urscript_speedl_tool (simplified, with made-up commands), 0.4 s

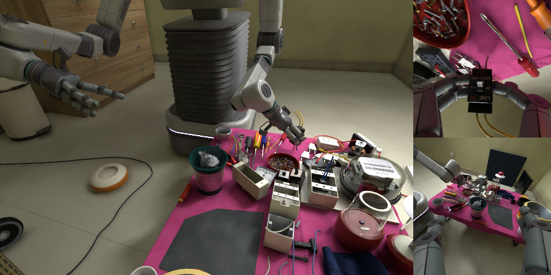R -257 200 489, 90 41 -11, -3 -21 -98, 126, tips 0 -75 146, 12 74 147, -12 74 147. L 311 431 641, 67 74 0, -14 12 98, 27, tips 0 22 129, 12 -23 131, -12 -21 130. Camera 750, -2 55 84, 100 4 0

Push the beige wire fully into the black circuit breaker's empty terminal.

right: speedl(in_tool([0.000, 0.000, 0.000, 0.00, 0.00, 0.00]), a=5)
right: rq_move(0)
right: set_thumb([0.000, 0.000, 0.000])
right: set_index([0.000, 0.000, 0.000])
right: set_middle([0.000, 0.000, 0.000])
left: speedl(in_tool([0.012, 0.002, 0.014, 0.00, 0.00, 0.00]), a=5)
left: rq_move(231)
left: set_thumb([0.000, 0.000, 0.000])
left: set_index([0.000, 0.000, 0.000])
left: set_middle([0.000, 0.000, 0.000])
